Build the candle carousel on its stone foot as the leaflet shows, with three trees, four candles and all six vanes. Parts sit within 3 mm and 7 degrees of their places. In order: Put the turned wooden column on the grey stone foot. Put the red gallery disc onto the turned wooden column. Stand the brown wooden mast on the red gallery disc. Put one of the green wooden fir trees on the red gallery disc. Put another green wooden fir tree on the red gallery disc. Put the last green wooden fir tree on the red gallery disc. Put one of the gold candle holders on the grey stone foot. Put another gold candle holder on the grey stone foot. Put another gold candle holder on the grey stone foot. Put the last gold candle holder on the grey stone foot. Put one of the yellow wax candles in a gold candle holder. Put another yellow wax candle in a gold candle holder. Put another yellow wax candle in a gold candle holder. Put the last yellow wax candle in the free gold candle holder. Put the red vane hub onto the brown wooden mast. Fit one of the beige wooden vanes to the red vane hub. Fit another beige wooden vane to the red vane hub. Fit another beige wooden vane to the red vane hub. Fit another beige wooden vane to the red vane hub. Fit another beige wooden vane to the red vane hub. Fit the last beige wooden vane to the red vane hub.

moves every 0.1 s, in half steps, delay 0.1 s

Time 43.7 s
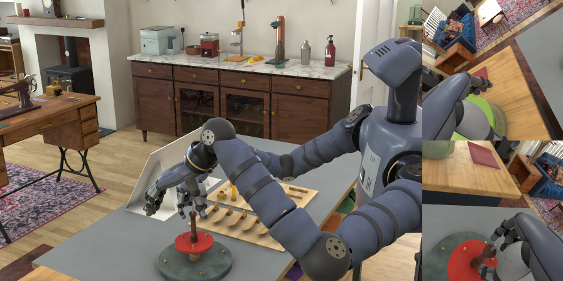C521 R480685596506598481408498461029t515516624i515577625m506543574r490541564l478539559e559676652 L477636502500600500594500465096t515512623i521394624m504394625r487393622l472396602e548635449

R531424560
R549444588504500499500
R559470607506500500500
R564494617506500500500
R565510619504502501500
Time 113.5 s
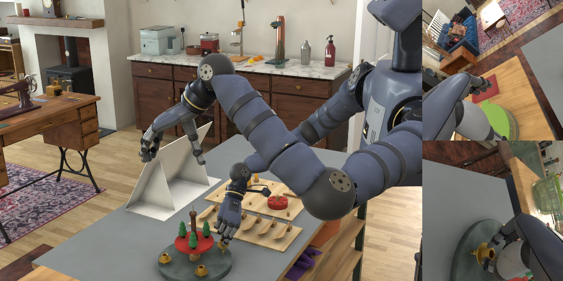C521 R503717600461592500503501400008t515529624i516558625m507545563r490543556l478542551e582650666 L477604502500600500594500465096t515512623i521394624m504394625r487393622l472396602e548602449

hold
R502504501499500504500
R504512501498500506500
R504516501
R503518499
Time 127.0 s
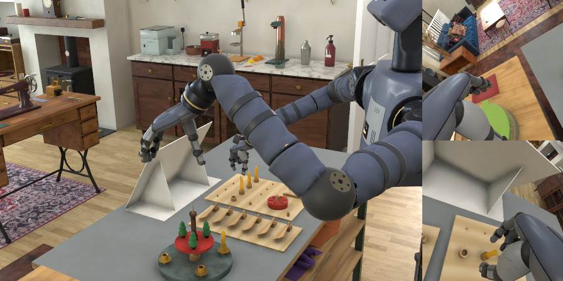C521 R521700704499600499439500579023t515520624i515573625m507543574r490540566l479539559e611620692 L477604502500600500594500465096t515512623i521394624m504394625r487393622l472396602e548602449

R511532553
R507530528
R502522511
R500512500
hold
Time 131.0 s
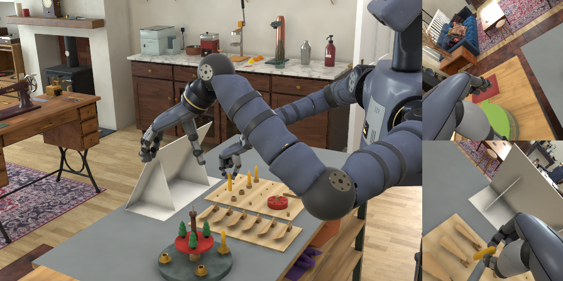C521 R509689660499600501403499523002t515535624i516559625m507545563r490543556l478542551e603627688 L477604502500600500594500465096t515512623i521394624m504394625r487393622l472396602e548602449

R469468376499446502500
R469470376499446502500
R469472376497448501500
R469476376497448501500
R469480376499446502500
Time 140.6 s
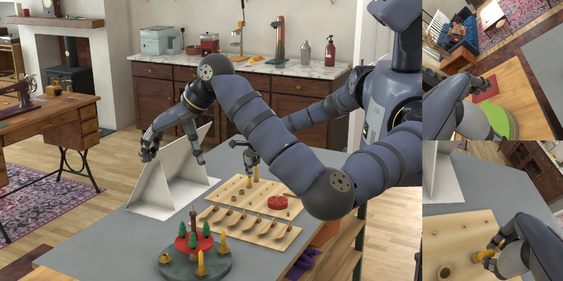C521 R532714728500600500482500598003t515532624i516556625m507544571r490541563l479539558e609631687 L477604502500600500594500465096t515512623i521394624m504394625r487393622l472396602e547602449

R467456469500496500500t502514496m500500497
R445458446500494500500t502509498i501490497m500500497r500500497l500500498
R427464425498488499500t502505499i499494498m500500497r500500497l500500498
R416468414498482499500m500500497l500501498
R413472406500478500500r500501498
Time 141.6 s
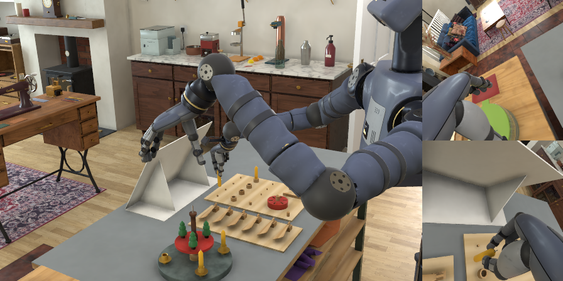C521 R498698692500600499458501591004t515532624i516556626m507545565r490541558l479540553e589640678 L477604502500600500594500465096t515512623i521394624m504394625r487393622l472396602e547602449

R429484391499476502500
R433484391499476502500
R437486386500476500500
R441488383500476500500e441504446
R446490380498474499500
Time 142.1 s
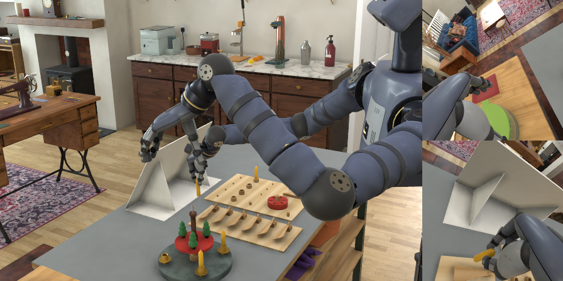C521 R477694660501600499437501577004t515532624i516556626m507545565r490541558l479540552e570645662 L477604502500600500594500465096t515512623i521394624m504394625r487393622l472396602e548602449

R450490380498474499500
R455492377499476502500
R460494375499476502500
R465500374498476499500
R467504373500476500500e457494431
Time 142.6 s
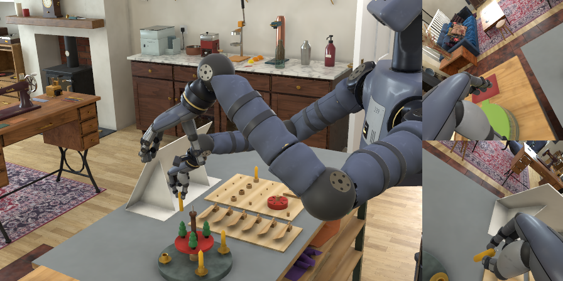C521 R465692627501600498421502561004t515532624i516556626m507545565r490541558l479540552e557646645 L477604502500600500594500465096t515512623i521394624m504394625r487393622l472396602e548602449

R469510376500478500500
R471514381500480500500t502507498i501493497r499501500l500501500
R477524394497484501500t502509498i501491497m500500499
R483532413499490502500t502510497i502490496m500500498r500501499l500501499
R490540441500494500500t502512497i502489496
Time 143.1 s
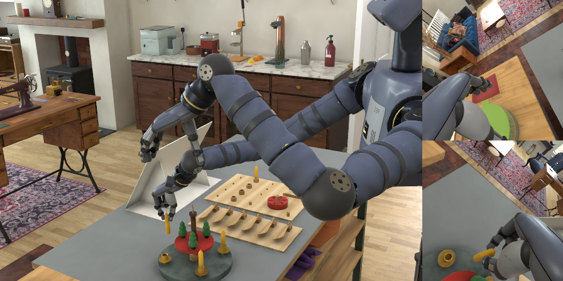C521 R457696596502600498411503546004t515532624i516556626m507545565r490542558l478541552e548645625 L477604501500600500594500465096t515512623i521394624m504394625r487393622l472396602e548602449

R493542466t502513496i502487495r500501498
R498536487t502514496i502486495m500500499
R501524496499500502500
Rt501510497i501491497l500500499
Rt501506498i501494498
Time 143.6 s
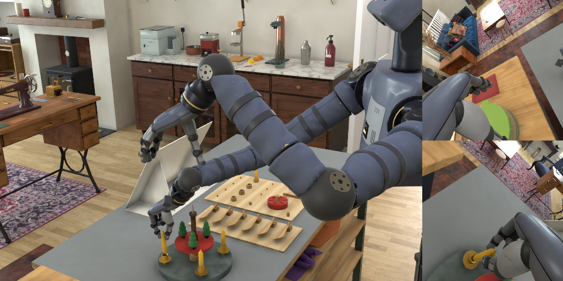C521 R456705589502600498410503544003t515532624i516555625m507545563r490543556l478542551e548645619 L477604502500600500594500465096t515512623i521394624m504394625r487393622l472396602e548602449

Rm500500501r500500501l501500501
Ri501494498
R499502502m500500502
R498506499502500501500
R497510497504500501500
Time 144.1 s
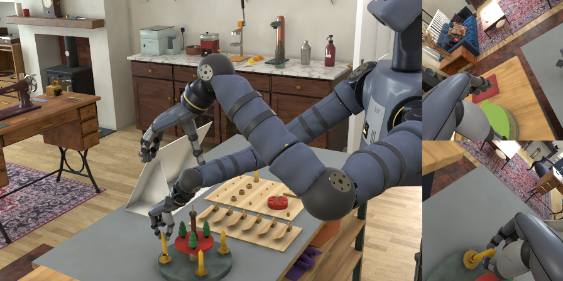C521 R456705590502600498410502544004t515532624i516556626m507545564r490543557l479542552e548645618 L477604502500600500594500465096t515512623i521394624m504394625r487393622l472396602e548602449

R499512497504500501500
R500516500
R500518500
R500518500
R500516500
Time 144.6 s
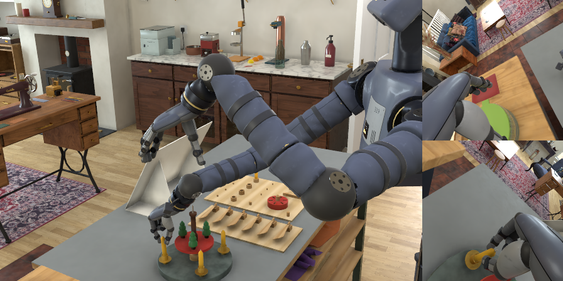C521 R455709589501600500410501544004t515532624i516556626m507545565r490543557l479542552e548645616 L477604502500600500594500465096t515512623i521394624m504394625r487393622l472396602e548602449

R502512501
hold
R502504501
Rt501508498i501492497
Rt501507499i501493498
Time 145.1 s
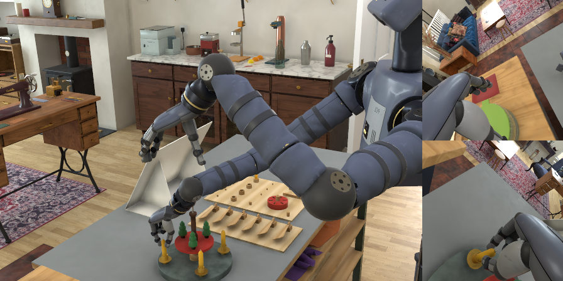C521 R455711589501600500410501544004t515532624i516556625m507545565r490543557l479542552e548645615 L477604502500600500594500465096t515512623i521394624m504394625r487393622l472396602e548602449

R500502500501500498500t501506499i501495498
Rt500502500i500498500
R500502500t500499500i500501500
Rt500498500i500502500
R500500500t500497500i500503500
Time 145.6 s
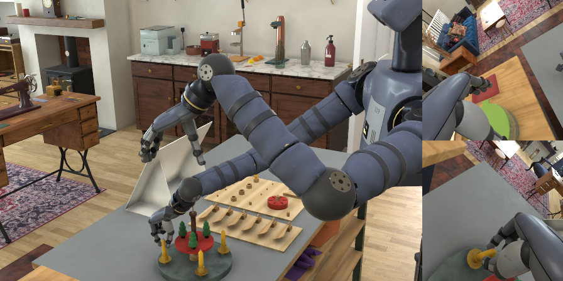C521 R455711589502600500410501544006t515530624i516557626m507545565r490543557l479542552e547645615 L477604502500600500594500465096t515512623i521394624m504394625r487393622l472396602e548602449

Rt500496500i499504500
R500498500t500495500i499509500m500499503r500499502l500500502
Rt500498500m500499504r500497504l500498505
Rt500501500r500497504
R500496500t500498500i500506500m500500502r500500502l500500503
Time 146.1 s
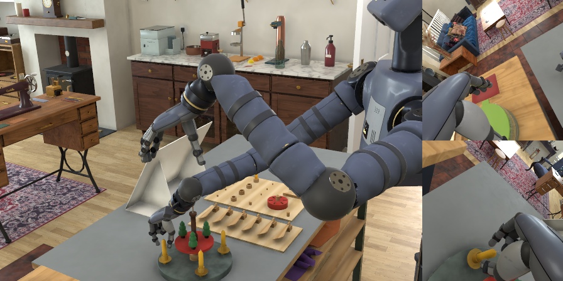C521 R455711589502600500410501544015t515525624i515566626m507544568r490541560l478540555e547645615 L477604502500600500594500465096t515512623i521394624m504394625r487393622l472396602e548602449

R500486500t500495500i500507500m500500502r500500502l500500502
R501470503r500500502
R502452505m499500502r500499503
R509436516500502500500m499500504r500500502l500500501e499496542
R520424537500506500500t500499500r500500502e508498567
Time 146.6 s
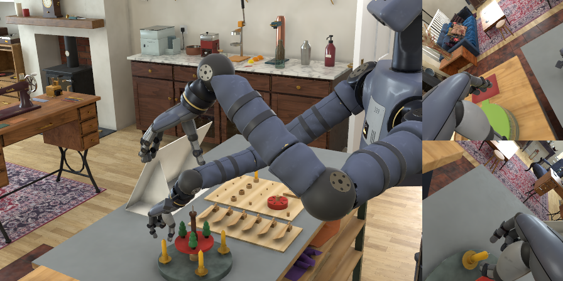C521 R455703590501600500410501545022t515521624i515573626m506544571r490540564l478540558e548645618 L477604502500600500594500465096t515512623i521394624m504394625r487393622l472396602e548602449

R535426566500510500500m500500502
R550440591500514500500r500500501l501499501
R557454606500520500500
R563470614499522497500
R564482617499524497500
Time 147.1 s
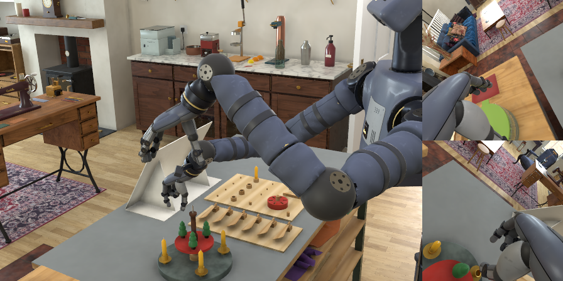C521 R469687614500600500418500557023t515521624i515574626m506544574r490540566l479539560e557647643 L477604502500600500594500465096t515512623i521394624m504394625r487393622l472396602e548602449

R564492617501526498500e556500584
R564496617501526498500
R563500619501524498500
R563504619500524500500
R564506617500526500500
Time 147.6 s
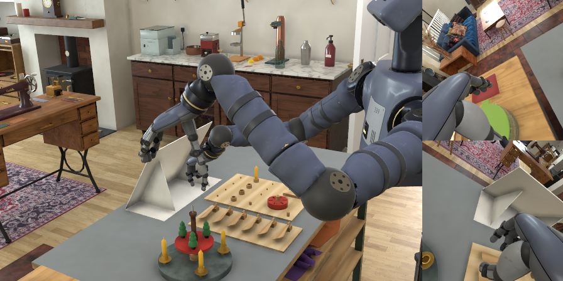C521 R486686645500600500433500574023t515521624i515574626m506544574r490540566l479539560e574647664 L477604502500600500594500465096t515512623i521394624m504394625r487393622l472396602e548602449

R564510615500526500500e568478563
R563512614501524498500e567472561
R562512616501524498500e567468556
R563512614500524500500
R563514614500524500500
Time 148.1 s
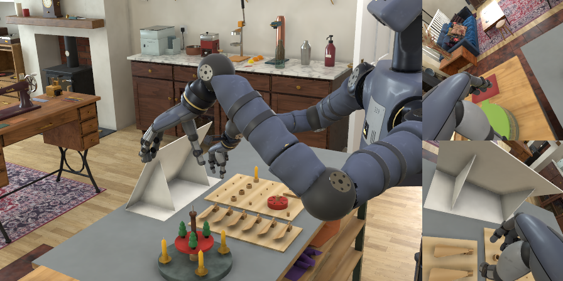C521 R503689675500600499452501587023t515521624i515574626m506544574r490540566l479539560e592640679 L477604502500600500594500465096t515512623i521394624m504394625r487393622l472396602e548602449

R563516614500524500500
R563516614502526501500
R563516614502526501500
R563518614501524498500e541454528
R563520614501524498500e532454524
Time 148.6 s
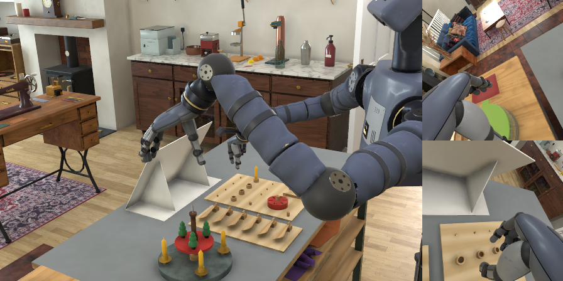C521 R518693703500600500470500596023t515521624i515574626m506544574r490540566l479539560e604631687 L477604502500600500594500465096t515512623i521394624m504394625r487393622l472396602e548602449

R561522612502524501500
R560524609502522501500
R558526604500518500500
R550528591500514500500
R541530575
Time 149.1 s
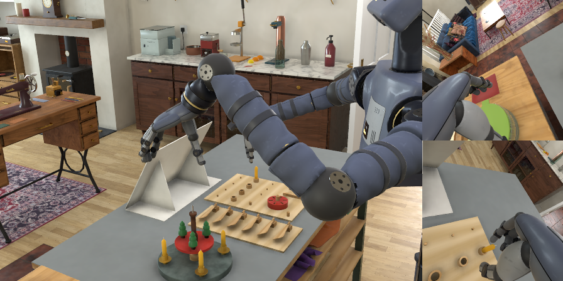C521 R535700734500600499490501600023t515521624i515574626m506544574r490540566l479539560e612623691 L477604502500600500594500465096t515512623i521394624m504394625r487393622l472396602e548602449

R531532554503504499500
R521530535
R511524517
R502516505
hold
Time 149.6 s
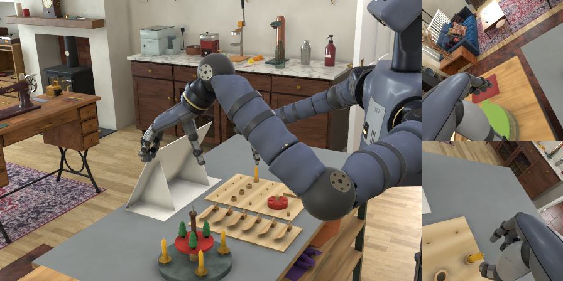C521 R540707742500600500492500600023t515521624i515574626m506544574r490540566l479539560e612626690 L477604502500600500594500465096t515512623i521394624m504394625r487393622l472396602e548602449

R500502500
hold
hold
R501510498499500502500t500505500i500494500
R501522498
R501536498t500505500i500494500
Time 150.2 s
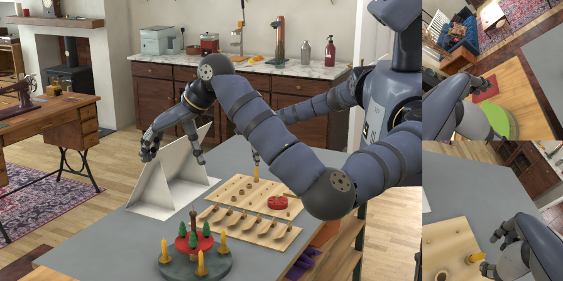C521 R540710742500600500492500600018t515524624i515570626m506544574r490540566l479539560e611628688 L477604502500600500594500465096t515512623i521394624m504394625r487393622l472396602e548602449

R500542500t500504500i500494500
R501538498t500504500i500494500
R500524500t500504500i500494500
R500510500t500504500i500493500
Rt500504500i501493500
